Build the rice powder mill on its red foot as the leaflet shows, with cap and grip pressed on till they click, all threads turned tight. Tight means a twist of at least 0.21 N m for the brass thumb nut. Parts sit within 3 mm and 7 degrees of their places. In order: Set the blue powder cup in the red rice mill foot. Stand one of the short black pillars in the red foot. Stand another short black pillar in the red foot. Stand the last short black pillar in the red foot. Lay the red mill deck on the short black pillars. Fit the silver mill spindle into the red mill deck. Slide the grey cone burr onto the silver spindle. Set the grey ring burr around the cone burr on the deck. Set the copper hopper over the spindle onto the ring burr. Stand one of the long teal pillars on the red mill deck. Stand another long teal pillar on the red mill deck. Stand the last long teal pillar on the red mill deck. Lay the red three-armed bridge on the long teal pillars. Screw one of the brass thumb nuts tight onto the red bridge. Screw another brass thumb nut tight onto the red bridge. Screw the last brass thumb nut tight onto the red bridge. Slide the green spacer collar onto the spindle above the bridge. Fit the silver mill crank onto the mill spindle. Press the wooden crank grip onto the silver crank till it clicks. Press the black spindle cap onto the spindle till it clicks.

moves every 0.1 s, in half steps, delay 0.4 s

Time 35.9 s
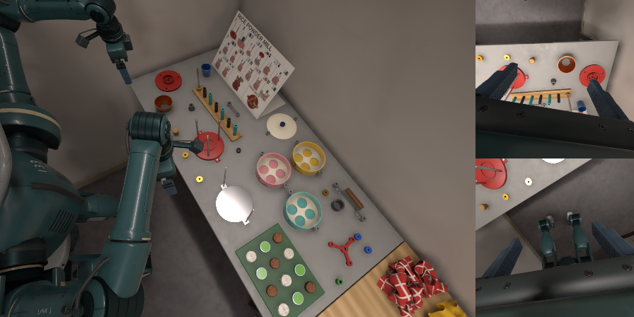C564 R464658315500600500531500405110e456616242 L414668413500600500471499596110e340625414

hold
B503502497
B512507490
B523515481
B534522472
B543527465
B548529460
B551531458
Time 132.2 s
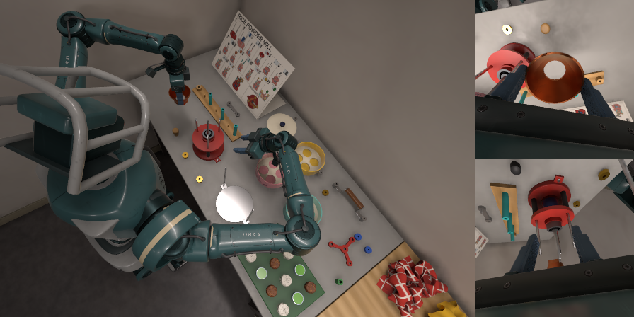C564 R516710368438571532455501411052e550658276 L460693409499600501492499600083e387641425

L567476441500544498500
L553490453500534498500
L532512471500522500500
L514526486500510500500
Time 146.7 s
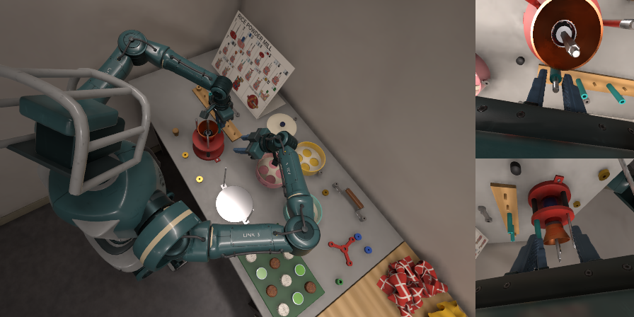C564 R516710368438571532455501411052e550658276 L497712395500600502446499584025e426645416

L500488538498528502500
L501528555500538502500
L503556566500546500500
L504572574500550500500
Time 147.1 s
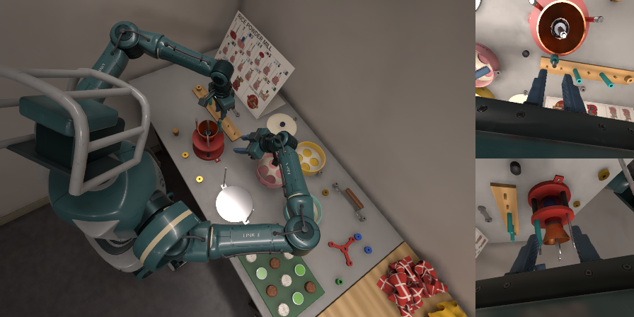C564 R516710367438571532455501411052e550658276 L497698397501600501451499587028e424639415

L504576576500554500500
L503576570502552500500e505546507
L502576562502546500500e505540503
L503570546500534500500
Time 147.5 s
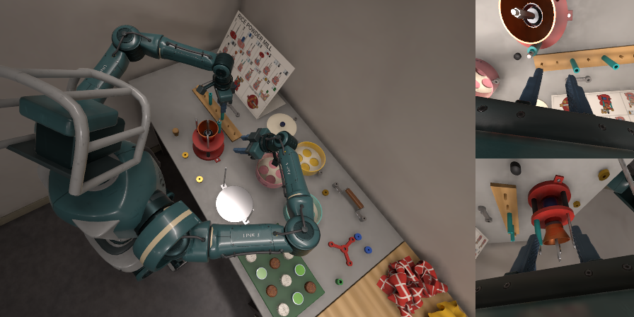C564 R516710368438571532455501411052e550658276 L497707411500600500481500598037e423647418

L502556524500518500500
L501534508
L500514502502502500500
hold
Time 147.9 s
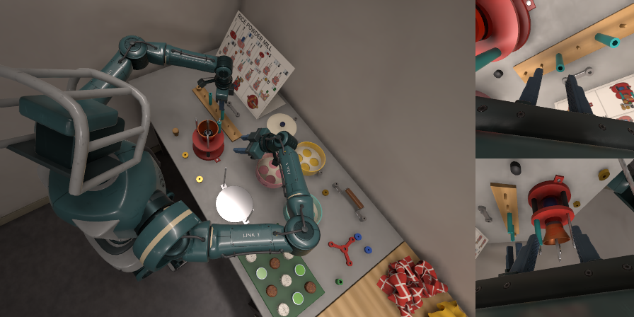C564 R516710368438571532455501411052e550658276 L498723424500600500513500599037e425656419

hold
L500514498
L500528498
L500534498
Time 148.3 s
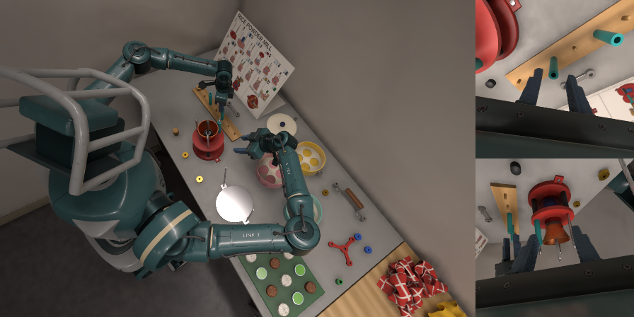C564 R516710367438571532455501411052e550658276 L498728425500600501517499599037e425659419

L500532500500500498500
L500530500
L500526500
L500516500
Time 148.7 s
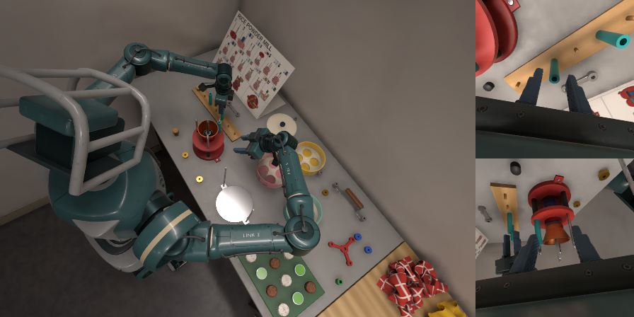C564 R516710368438571532455501411052e550658276 L498732425500600501517499599037e425662419

hold
hold
L500498500500500500463
hold
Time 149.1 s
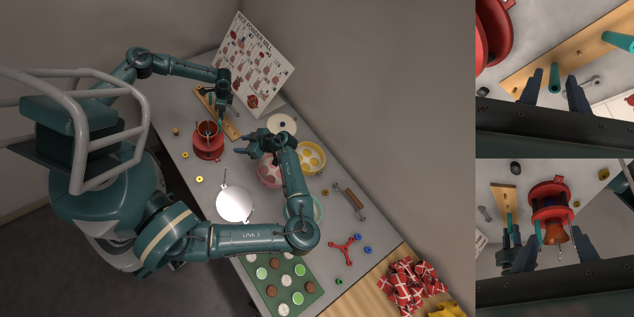C564 R516710368438571532455501411052e550658276 L498738425500600500517500599037e426665419

hold
hold
hold
hold
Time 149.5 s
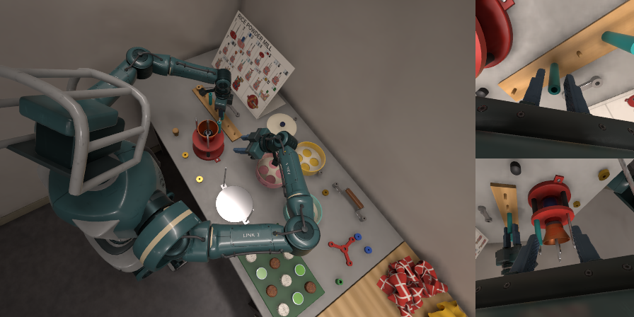C564 R516710368438571532455501411052e550658276 L498738425500600500517500599022e426665419

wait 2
L500476500e500482502
L500450500e498468502
L495428493500502500500e491460506
L487420484500504500500e479454507
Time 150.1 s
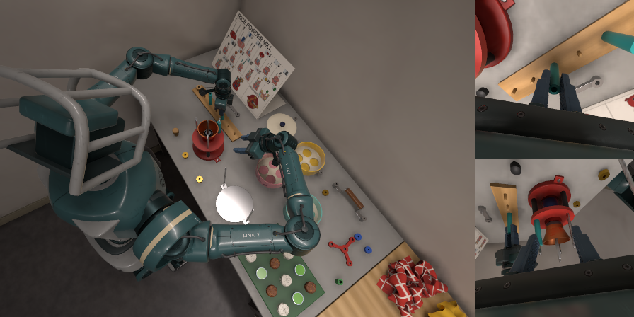C564 R516710368438571532455501411052e550658276 L498738425500600500517500599016e426665419

L470418466500510500500
L456422450498514500500
L450424443498516500500
L450426441500518502500
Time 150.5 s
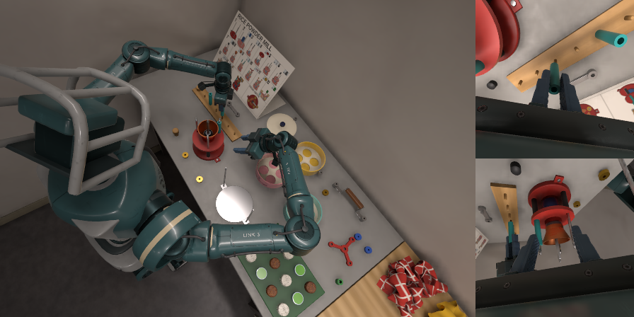C564 R516710368438571532455501411052e550658276 L497724423501600501518499598016e423656420

L450426441500518502500e460452502
L450426441498518502500
L450426441498516500500
L452430443498516500500
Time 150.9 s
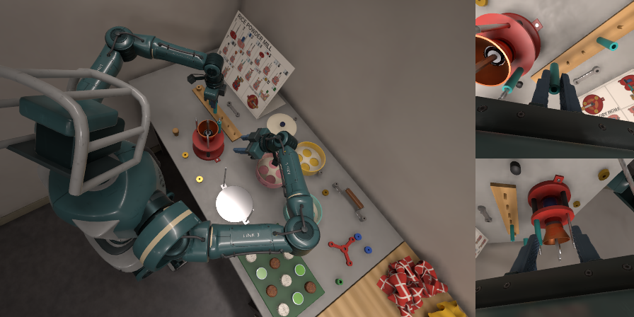C564 R516710368438571532455501411052e550658276 L487707412501600501529499596016e413647422

L458446452498514500500
L468468463500512502500
L482498477
L492520489498502500500
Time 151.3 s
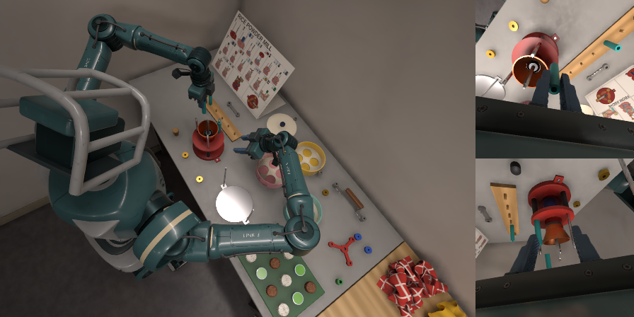C564 R516710368438571532455501411052e550658276 L476692400501600501541499591016e405638422

L497520496
L500508500
hold
hold
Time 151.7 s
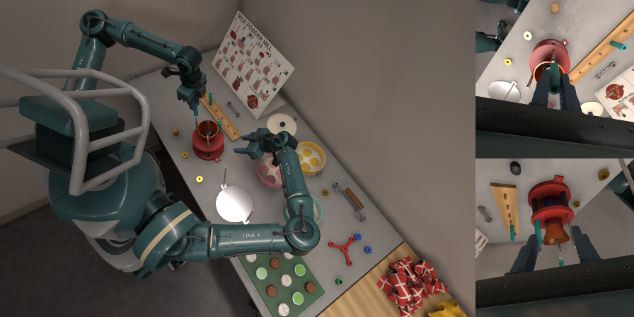C564 R516710367438571532455501411052e550658276 L471690394500600501546499589016e402638423

L500504500500500498500
L498508500
L498510500497500496500
L498512500497500496500
L498514502497500494500
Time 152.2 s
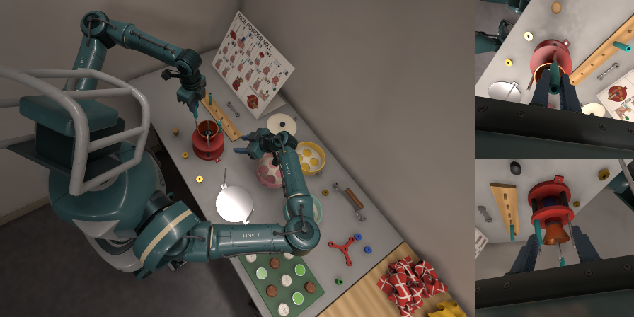C564 R516710368438571532455501411052e550658276 L471691394500600500546500589016e402638423

L498516502e488504504
L496516503e494500501
L498516500500502498500
L498518500
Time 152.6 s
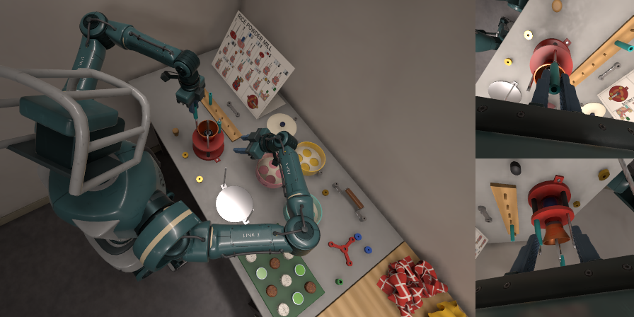C564 R516710368438571532455501411052e550658276 L471694394503600499546500589016e400640424

L500518500500500502500
L502516500503498508500
L506512497506500509500
L504506497503500508500
